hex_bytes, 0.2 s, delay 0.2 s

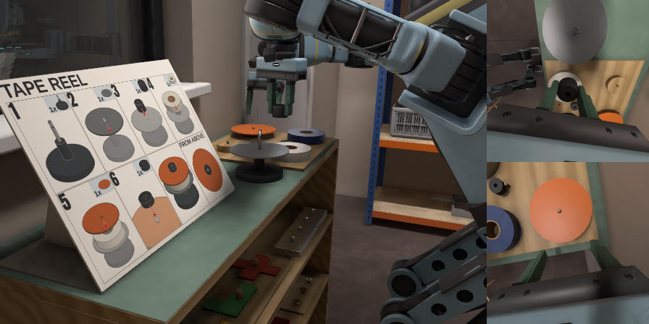R 62 272 1455, -13 94 -33, -93 0 37, 82. L 89 199 1097, 0 100 0, -81 0 59, 35. Base. Camera 339, 0 29 96, 100 -1 0

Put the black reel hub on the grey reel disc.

80080080080080080040F9C07DF7DF800800800C10800800800
